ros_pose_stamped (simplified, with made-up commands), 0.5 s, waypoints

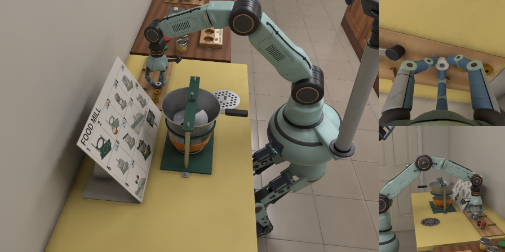R 499 -286 29, -1 -1 -100, 60 80 -1, 23, tips 0 -19 147, 18 10 146, -16 10 147. Base. Camera 682 814 882, -21 -67 -71, -97 26 4
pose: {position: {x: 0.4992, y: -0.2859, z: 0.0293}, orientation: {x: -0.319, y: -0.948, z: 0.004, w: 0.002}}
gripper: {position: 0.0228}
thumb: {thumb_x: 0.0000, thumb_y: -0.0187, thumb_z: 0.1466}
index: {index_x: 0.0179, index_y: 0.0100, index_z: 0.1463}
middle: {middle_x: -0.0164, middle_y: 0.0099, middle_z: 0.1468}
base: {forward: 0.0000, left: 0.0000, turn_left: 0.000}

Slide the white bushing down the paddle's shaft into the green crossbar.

pose: {position: {x: 0.4984, y: -0.2857, z: 0.0460}, orientation: {x: -0.319, y: -0.948, z: 0.004, w: 0.002}}
gripper: {position: 0.0062}
thumb: {thumb_x: 0.0000, thumb_y: -0.0052, thumb_z: 0.1402}
index: {index_x: 0.0022, index_y: 0.0012, index_z: 0.1376}
middle: {middle_x: 0.0003, middle_y: 0.0001, middle_z: 0.1372}
base: {forward: -0.0001, left: 0.0000, turn_left: 0.000}
